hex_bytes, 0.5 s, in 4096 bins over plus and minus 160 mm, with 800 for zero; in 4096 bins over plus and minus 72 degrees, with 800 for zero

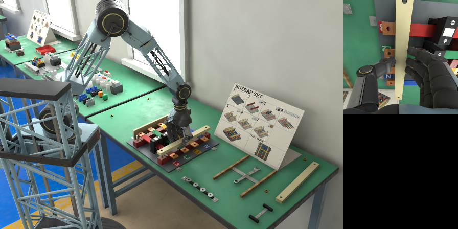R 7 977 1470, -1 100 4, -65 -4 76, 24, tips 0 -24 175, 30 23 177, 0 23 177, -30 23 178. Base. Camera 1066, -2 49 87, 100 4 0

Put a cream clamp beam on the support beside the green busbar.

80E8028C2800800800F02800800800800800800800800800800800800800800800
